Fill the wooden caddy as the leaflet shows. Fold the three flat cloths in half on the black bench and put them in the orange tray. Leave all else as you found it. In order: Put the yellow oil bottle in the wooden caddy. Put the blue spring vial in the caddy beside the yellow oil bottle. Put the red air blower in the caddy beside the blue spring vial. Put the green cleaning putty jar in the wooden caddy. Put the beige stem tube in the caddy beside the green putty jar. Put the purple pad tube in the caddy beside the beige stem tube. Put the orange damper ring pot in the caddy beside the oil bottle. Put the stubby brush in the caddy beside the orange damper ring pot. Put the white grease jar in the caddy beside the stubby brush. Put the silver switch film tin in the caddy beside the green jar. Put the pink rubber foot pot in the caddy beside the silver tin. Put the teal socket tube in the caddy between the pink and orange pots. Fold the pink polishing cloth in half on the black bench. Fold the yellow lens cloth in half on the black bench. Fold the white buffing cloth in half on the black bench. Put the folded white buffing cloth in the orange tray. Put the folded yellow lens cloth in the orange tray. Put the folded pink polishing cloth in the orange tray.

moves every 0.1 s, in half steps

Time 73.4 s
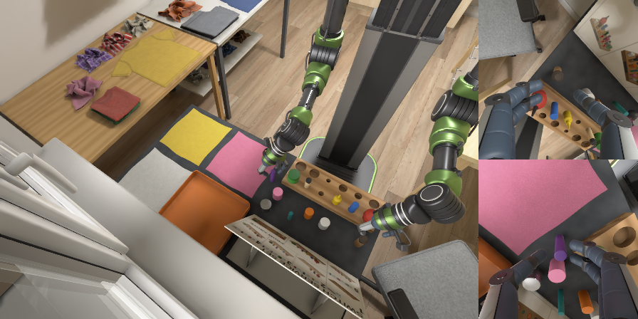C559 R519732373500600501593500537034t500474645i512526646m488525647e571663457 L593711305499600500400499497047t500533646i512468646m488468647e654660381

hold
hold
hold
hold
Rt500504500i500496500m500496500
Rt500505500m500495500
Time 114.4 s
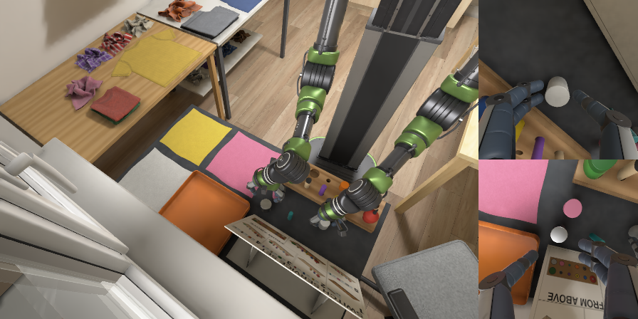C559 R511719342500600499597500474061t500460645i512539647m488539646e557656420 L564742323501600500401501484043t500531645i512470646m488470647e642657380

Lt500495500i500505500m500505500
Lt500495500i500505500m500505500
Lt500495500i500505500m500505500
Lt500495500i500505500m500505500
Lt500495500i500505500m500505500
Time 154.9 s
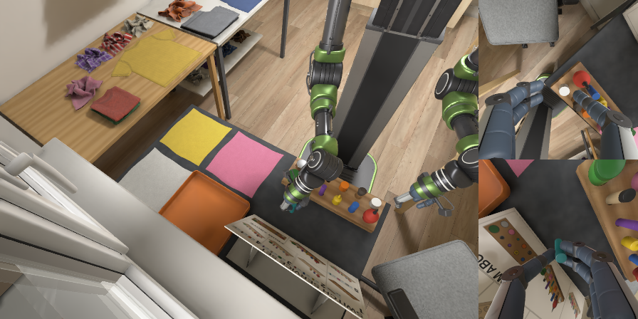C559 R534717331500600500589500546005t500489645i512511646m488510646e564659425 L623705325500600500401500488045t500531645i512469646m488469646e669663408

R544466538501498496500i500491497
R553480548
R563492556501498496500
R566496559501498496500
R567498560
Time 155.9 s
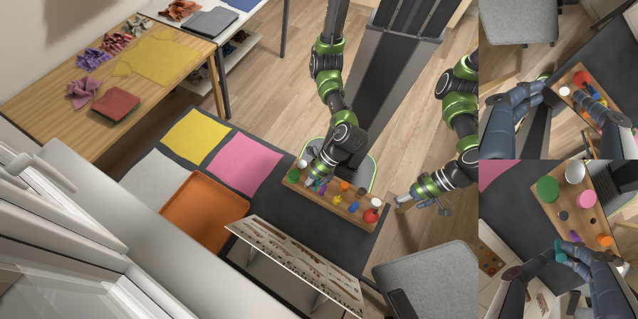C559 R557713350504600501588496548005t500489645i512512647m488510646e569663445 L623705325500600500401500488045t500531645i512469646m488469646e669663408

R569500561501498496500
R567500560502498494500
R566502559
R563506556502498494500
R555516547
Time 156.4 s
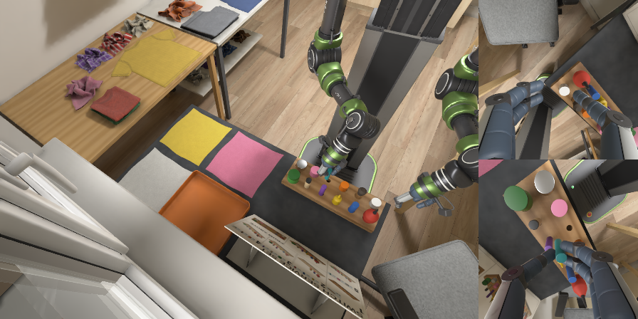C559 R569713361506600502587494549005t500489645i512512647m488510646e569663454 L623705325500600500401500488045t500531645i512469646m488469646e669663408

R545530539503498497500
R530550527501498498500
R519564518
R510570510
R503568505
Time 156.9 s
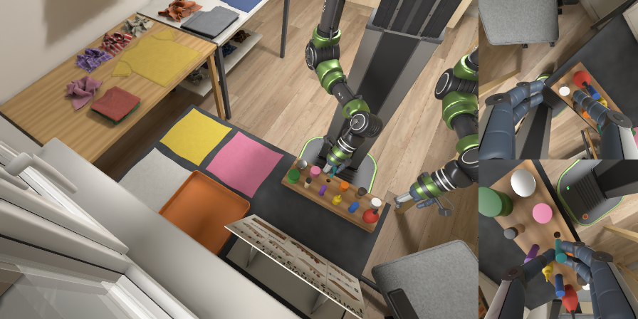C559 R575721366507600503587492549005t500489645i512512647m488510646e568663458 L623705325500600500401500488045t500531645i512469646m488469646e669663408

R502556504
R500542503
R502526501
hold
R500508500
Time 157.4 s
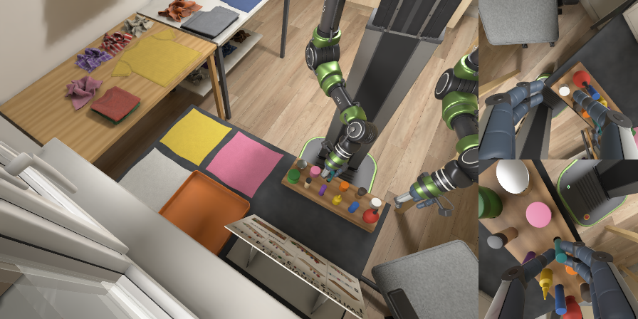C559 R576730367507600503587492550005t500489645i512512647m488510646e568663458 L623705325500600500401500488045t500531645i512469646m488469646e669663408

hold
hold
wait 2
R500500503502500501500
R500500503503500503500
R499500502505500504500
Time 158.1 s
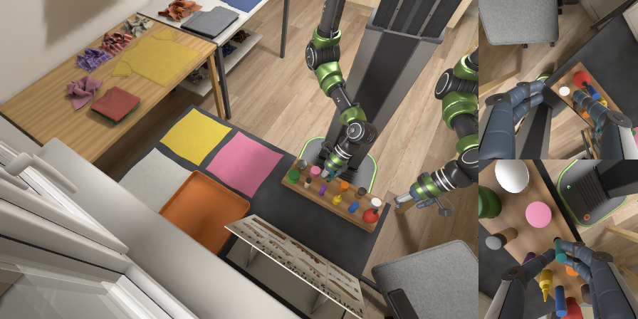C559 R576731367507600503587492549005t500489645i512512647m488510646e568663457 L623705325500600500401500488045t500531645i512469646m488469646e669663408

R500502500
R500504500
R500508503
R500512503
R500514503t500508497i500490496m500492497
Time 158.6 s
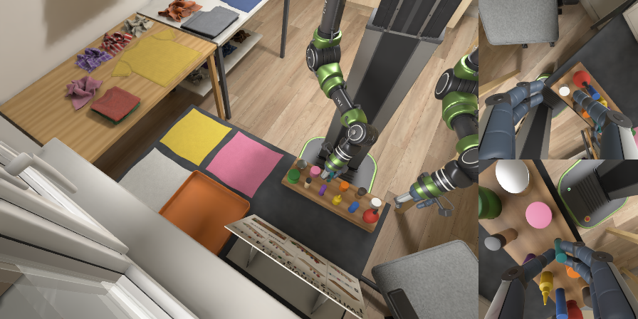C559 R575732366506600505587493549005t500489645i512512647m488510646e569663456 L623705325500600500401500488045t500531645i512469646m488469646e669663408

R500514503
R502514501
R500514503
R502512501
R500512503
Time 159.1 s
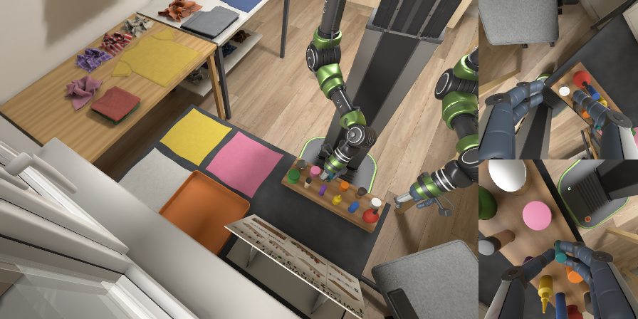C559 R576735367506600505587493549005t500489645i512511647m488510646e569663455 L623705325500600500401500488045t500531645i512469646m488469646e669663408

R500512500
R499512502
hold
R500504503
R500498503
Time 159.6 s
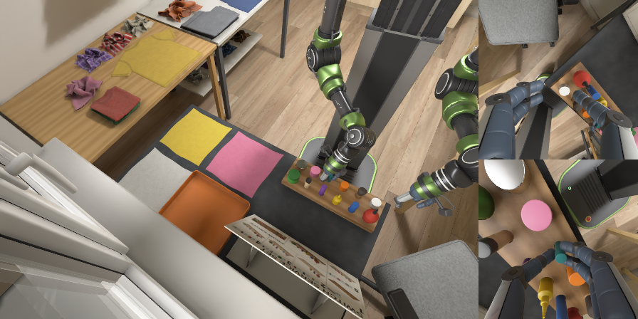C559 R576736366506600505587493549004t500489645i512511646m488510646e569663455 L623705325500600500401500488045t500531645i512469646m488469646e669663408

hold
hold
hold
hold
hold
Rt500505498i500495498m500496498
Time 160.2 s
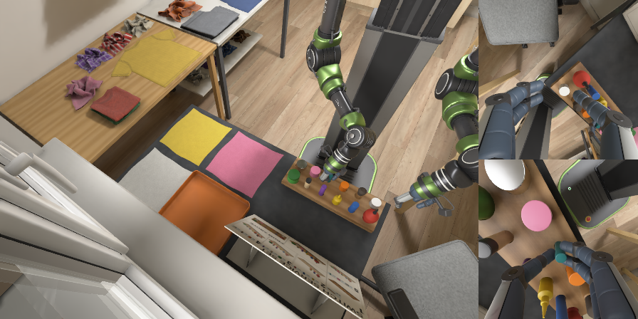C559 R576736366506600505587493549004t500489645i512511646m488510646e569663455 L623705325500600500401500488045t500531645i512469646m488469646e669663408

Rt500501500i500499500m500499500
Rt500499500i500501500m500501500
Rt500497500i500503500m500503500
Rt500496500i500504500m500504500
Rt500492500i500507500m500508500
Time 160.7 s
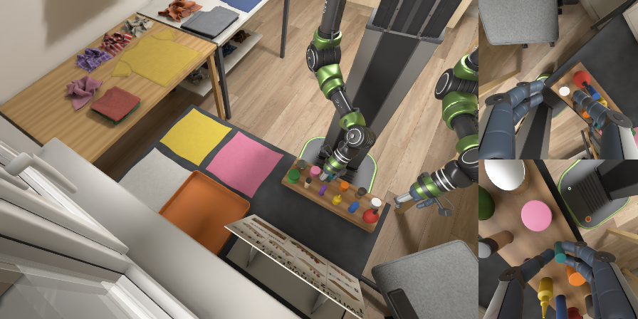C559 R575736366506600505587493549010t500486645i512514647m488513646e569663455 L623705325500600500401500488045t500531645i512469646m488469646e669663408

Rt500491500i500509500m500510500
Ri500506500m500507500
hold
hold
R502496501
R502486501
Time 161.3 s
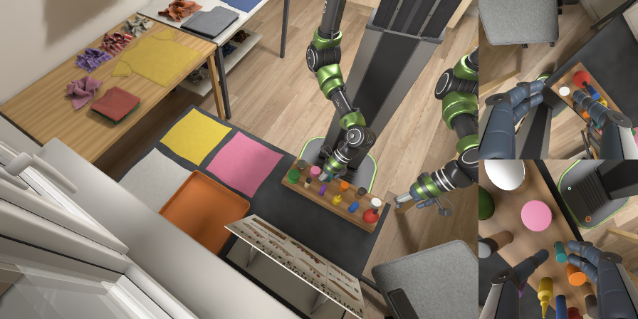C559 R576736366506600505587493549027t500477645i512522647m488521646e569663455 L623705325500600500401500488045t500531645i512469646m488469646e669663408

R500470503
R500454503
R499440502
R499432502
R499430502
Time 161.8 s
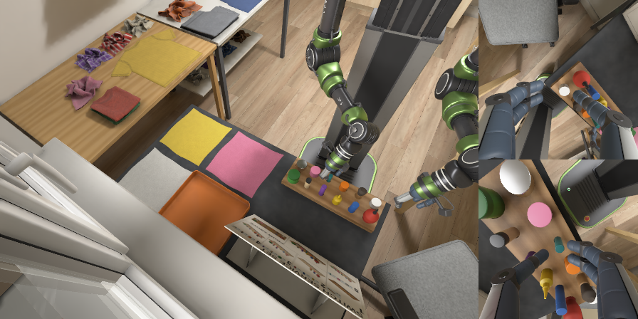C559 R576728366506600505587493549027t500477645i512522647m488521646e569663456 L623705325500600500401500488045t500531645i512469646m488469646e669663408

R500428503
R500432503
R502436501
R502444501
R500454500
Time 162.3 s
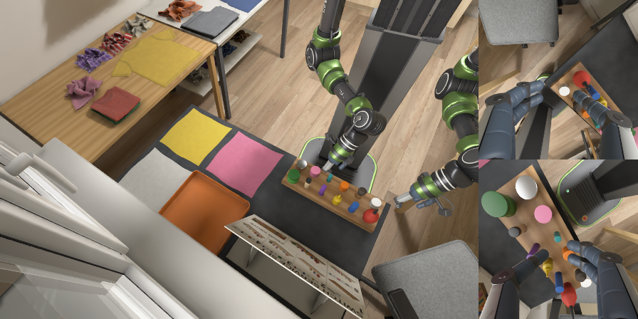C559 R575716367506600505587493549027t500477645i512522647m488521646e569663457 L623705325500600500401500488045t500531645i512469646m488469646e669663408

R500468500
R499482502
hold
R500496503
hold
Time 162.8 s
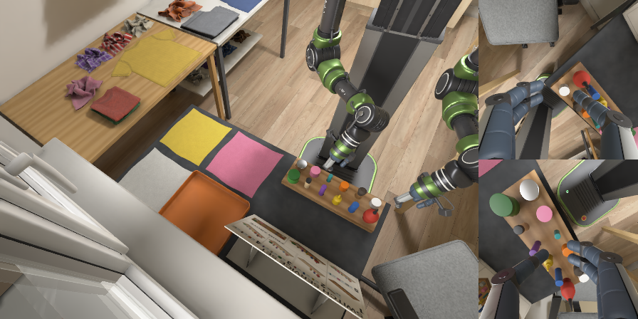C559 R575712366506600505587493549027t500477645i512522647m488521646e569663456 L623705325500600500401500488045t500531645i512469646m488469646e669663408

hold
Rt500492501i500508500m500508501 L503498497494506498500
Rt500491501i500509500m500510501 L505498491487512497500
Rt500492500m500508500 L507496482478522495500
L507496475471530492500
L507494469466536491500
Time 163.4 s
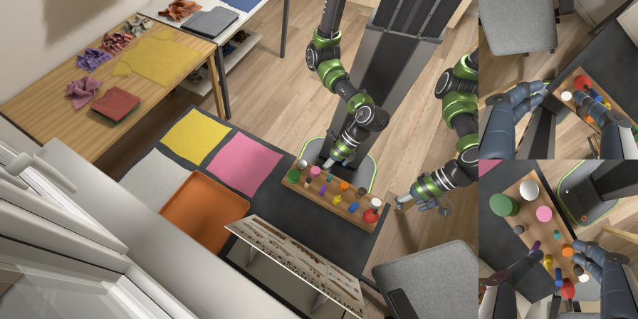C559 R575712366506600505587493549045t500468646i512530647m488530647e569663456 L624705323502600491400502497045t500531645i512469646m488469646e669663408

Rm500501500 L506492467463538488500
L505488465463538488500
L504486467463538488500
L502484468463540488500
L501484470464540487500
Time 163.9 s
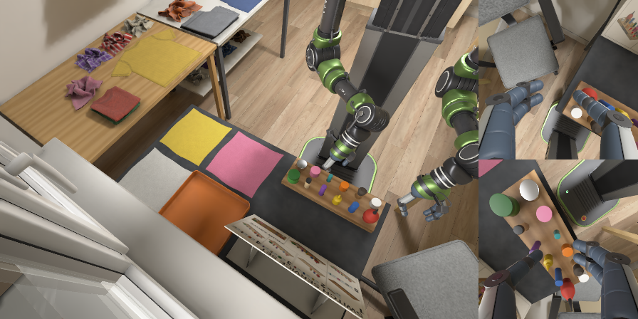C559 R575712366506600505587493549046t500468645i512531647m488531647e569663456 L625703315504594467403511520045t500531645i512469646m488469646e670663410

L498482470464540487500
L496480471464540487500
L494478472464540487500
L492476475464540487500
L490476477466540485500
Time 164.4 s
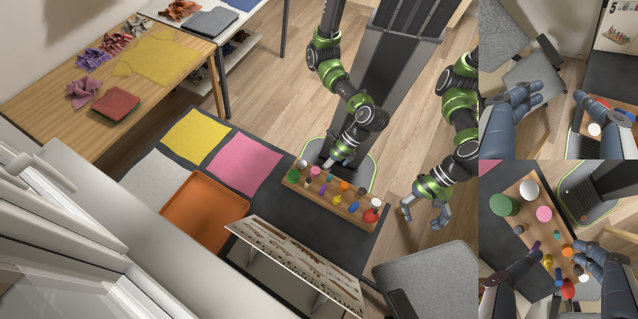C559 R575712366506600505587493549046t500468645i512531647m488531647e569663456 L624699309500584446413526541045t500531645i512469646m488469646e671663411

L489476478466540485500
L487474481466542485500
L485474483466542485500
L483472486467542484500
L482472488467542484500
